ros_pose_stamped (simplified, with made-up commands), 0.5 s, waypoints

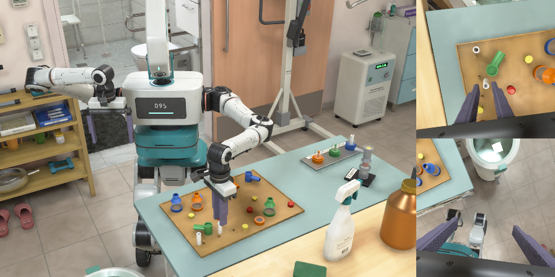R 321 -160 226, 0 0 -100, 1 -100 0, 128. L 581 248 69, 0 0 -100, -83 -55 0, 29. Base. Camera 1713 281 1030, -87 -5 -50, -5 100 -2
right_pose: {position: {x: 0.3206, y: -0.1601, z: 0.2256}, orientation: {x: -1.000, y: -0.005, z: 0.000, w: 0.001}}
right_gripper: {position: 0.1280}
left_pose: {position: {x: 0.5808, y: 0.2485, z: 0.0686}, orientation: {x: -0.881, y: 0.474, z: 0.000, w: 0.002}}
left_gripper: {position: 0.0285}
base: {forward: 0.0000, left: 0.0000, turn_left: 0.000}

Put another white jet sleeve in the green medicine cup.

right_pose: {position: {x: 0.3207, y: -0.1602, z: 0.2255}, orientation: {x: -1.000, y: -0.005, z: 0.000, w: 0.001}}
left_pose: {position: {x: 0.5807, y: 0.2480, z: 0.0518}, orientation: {x: -0.881, y: 0.474, z: 0.000, w: 0.001}}
